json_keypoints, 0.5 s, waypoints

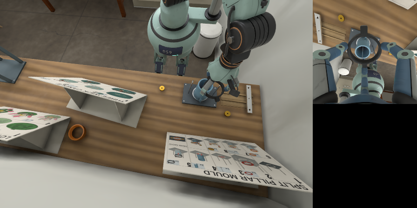R 386 202 218, 0 0 -100, -19 -98 0, 85, tips 0 -53 147, 44 24 147, -43 24 147. Base. Camera 673 51 731, -32 -11 -94, -16 99 -6
{"arm": {"points": [385.3, 202.0, 337.5, 395.6, 253.5, 217.5, 375.6, 150.0, 217.6], "thumb": [0.0, -52.6, 146.7], "index": [44.0, 24.3, 146.8], "middle": [-43.2, 23.6, 146.6]}, "base": [0.0, 0.0, 0.000]}

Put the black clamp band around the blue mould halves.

{"arm": {"points": [328.6, 196.2, 318.0, 350.4, 235.6, 197.9, 306.5, 156.5, 198.1], "thumb": [0.0, -44.7, 146.1], "index": [29.6, 17.3, 144.9], "middle": [-29.8, 16.8, 144.8]}, "base": [-0.1, -0.1, 0.000]}
